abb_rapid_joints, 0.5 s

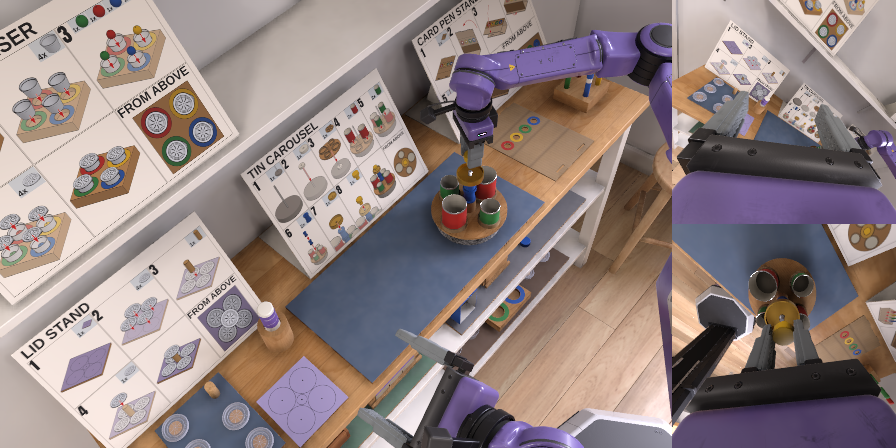R joints 127 79 59 104 59 116 -41, 459 -425 226, 0 -1 -100, 43 -91 1, 28. L joints 152 77 57 130 69 41 55, 518 184 478, 83 -49 -26, -35 -83 44, 94. Torso joints 756. Camera 423 466 1173, 24 -57 -79, -97 -20 -15
T_ROB_R: MoveAbsJ [127.5,79.4,58.7,103.8,58.9,115.6,-40.8], vmax, fine, tool0;
T_ROB_R: g_MoveTo 28.4;
T_ROB_L: MoveAbsJ [151.9,77.0,56.9,129.8,68.7,41.4,54.5], vmax, fine, tool0;
T_ROB_L: g_MoveTo 94.0;
Set_torso [755.8];

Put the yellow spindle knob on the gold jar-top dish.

T_ROB_R: MoveAbsJ [126.4,79.6,58.3,104.4,59.7,113.5,-39.7], vmax, fine, tool0;
T_ROB_R: g_MoveTo 19.0;
T_ROB_L: MoveAbsJ [152.0,77.0,56.9,129.7,68.8,41.3,54.5], vmax, fine, tool0;
